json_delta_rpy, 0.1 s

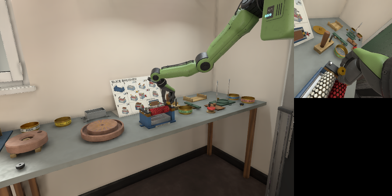R 419 -480 123, 3 3 -100, -88 -47 -4, 29, tips 14 26 124, 23 70 125, 6 69 126, -10 42 56. Base. Camera 627 600 438, -6 -97 -25, -100 8 -5

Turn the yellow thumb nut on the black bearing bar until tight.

{"arm": {"rotation": {"roll": 0.7, "pitch": -1.0, "yaw": 11.5}, "middle": {"middle_x": 0.0, "middle_y": 1.2, "middle_z": 0.1}}}
